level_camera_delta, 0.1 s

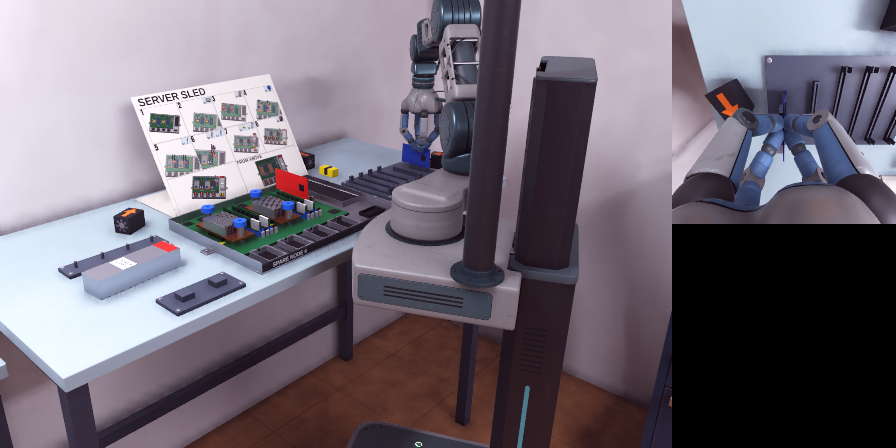R 231 502 1745, 0 100 0, -100 0 -2, 4, tips 0 -12 157, 11 0 158, 0 11 158, -12 0 157. Base. Camera 584, 0 39 92, 100 0 0

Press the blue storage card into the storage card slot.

R500500500500500500496t500517489i472500480m500472480r527500481
